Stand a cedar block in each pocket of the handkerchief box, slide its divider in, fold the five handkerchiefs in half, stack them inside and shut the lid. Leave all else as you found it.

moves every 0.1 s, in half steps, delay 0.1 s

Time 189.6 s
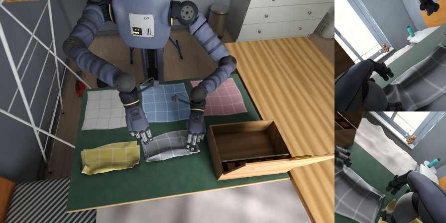C554 R481667343510600498532495405040t515519624i524575626m506575625r490540566l479539560e405624418 L526691345489590458502542591056t515489624i524418626m506418625r490460566l478461559e581670451

L497500514
L498500516
L499500515
L497500514
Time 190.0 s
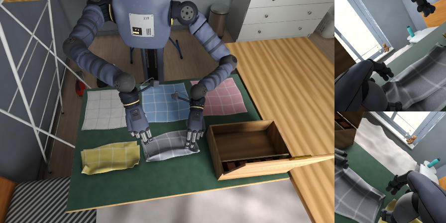C554 R481667343510600498532495405040t515519624i524575626m506575625r490540566l479539560e405624418 L526691348489590458502542591056t515489624i524418626m506418625r490460566l478461559e582670453

L498500512
L499500510
L499500508
hold
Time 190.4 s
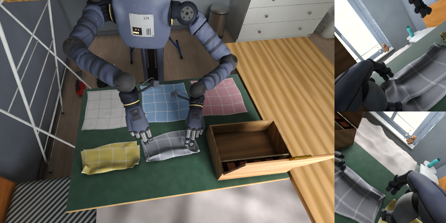C554 R481667343510600498532495405040t515519624i524575626m506575625r490540566l479539560e405624418 L525691351489590458502542591056t515489624i524418626m506418625r490460566l478461559e583670455

hold
hold
L499498497
L500496494
L501496492
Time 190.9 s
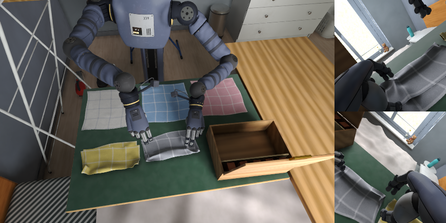C554 R481667343510600498532495405040t515519624i524575626m506575625r490540566l479539560e405624418 L525691351489590458502542591056t515489624i524418626m506418625r490460566l478461559e583670455

L501498490
L500500494
L499504497
L500506500
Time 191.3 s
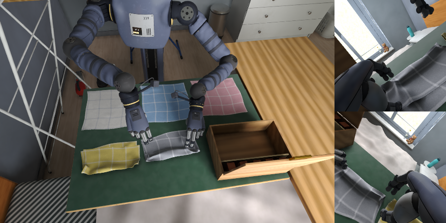C554 R481667343510600498532495405040t515519624i524575626m506575625r490540566l479539559e405624418 L526691349489590458502542591056t515489624i524418626m506418625r490460566l478461559e582670454

L500506500
L500504500
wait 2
L499504504
L499504508
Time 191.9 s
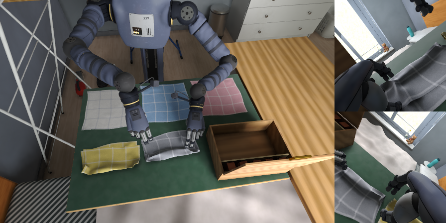C554 R481667343510600498532495405040t515519624i524575626m506575625r490540566l479539560e405624418 L526692349489590458502542591056t515488624i524418626m506418625r490460566l478461559e582670454

L498502512
L497502514t500503501
L499502515t500504501
L500502511
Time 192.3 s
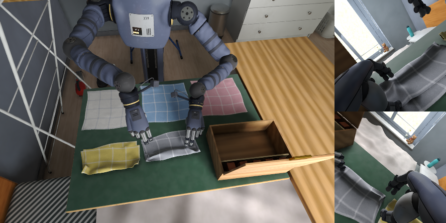C554 R481667343510600498532495405040t515519624i524575626m506575625r490540566l479539560e405624418 L525692351489590458502542591054t515486624i524418626m506418625r490460566l478461559e583671455

L500502506t500506500
hold
Lt499507500
hold
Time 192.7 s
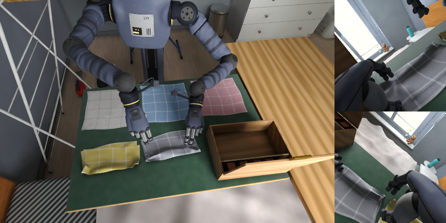C554 R481667343510600498532495405040t515519624i524575626m506575625r490540566l479539560e405624418 L525691353489590458502543590054t515487625i524418626m506418625r490460566l478461559e583671456

Lt500507500
Lt500507500
Lt500508500
L499504504
L499504508
L500504511t500508499
L500504513
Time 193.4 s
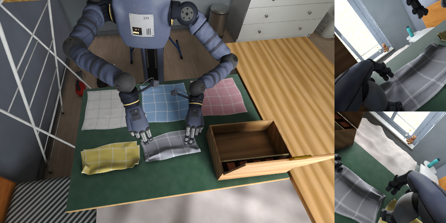C554 R481667343510600498532495405040t515519624i524575626m506575625r490540566l479539559e405624418 L525691354489590458502543590056t515488625i524418626m506418625r490460566l478461559e583670457

L497506514t499507499
L497504516
L497504514
L499504510
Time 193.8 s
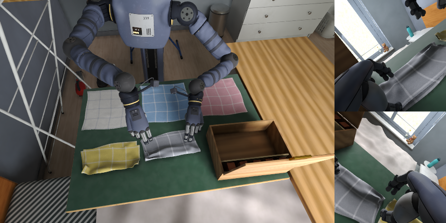C554 R481667343510600498532495405040t515519624i524575626m506575625r490540566l479539559e405624418 L525691356489590458502543590057t515490624i524418626m506418625r490460566l478461559e584671458

L500504506
Lt500505501
hold
hold
L500498500t500505500
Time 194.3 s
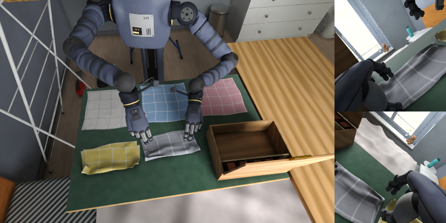C554 R481667343510600498532495405040t515519624i524575626m506575625r490540566l479539559e405624418 L524691357489590458502543590057t515490625i524418626m506418625r490460566l478461559e585670459

L500490500
L500480500t500503500
L500472500500500500500t500498500i500504500m500504500
L500466500504500499500t500489500i500505500m500505500
